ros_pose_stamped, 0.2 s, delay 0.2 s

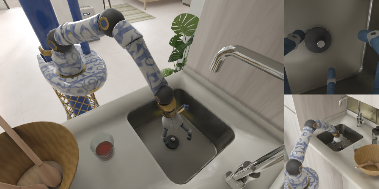R 691 210 92, 37 14 -92, 76 -62 21, 100, tips 0 -58 147, 50 29 147, -50 29 147. Camera 820 -145 710, -51 47 -72, 66 75 3
pose: {position: {x: 0.6914, y: 0.2096, z: 0.0916}, orientation: {x: 0.878, y: 0.435, z: 0.200, w: 0.018}}
gripper: {position: 0.0999}
thumb: {thumb_x: 0.0000, thumb_y: -0.0583, thumb_z: 0.1467}
index: {index_x: 0.0502, index_y: 0.0288, index_z: 0.1468}
middle: {middle_x: -0.0501, middle_y: 0.0287, middle_z: 0.1468}

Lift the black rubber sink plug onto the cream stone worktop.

pose: {position: {x: 0.7028, y: 0.2148, z: 0.0627}, orientation: {x: 0.892, y: 0.400, z: 0.209, w: 0.019}}
gripper: {position: 0.1001}
thumb: {thumb_x: 0.0000, thumb_y: -0.0583, thumb_z: 0.1471}
index: {index_x: 0.0509, index_y: 0.0289, index_z: 0.1468}
middle: {middle_x: -0.0509, middle_y: 0.0289, middle_z: 0.1468}
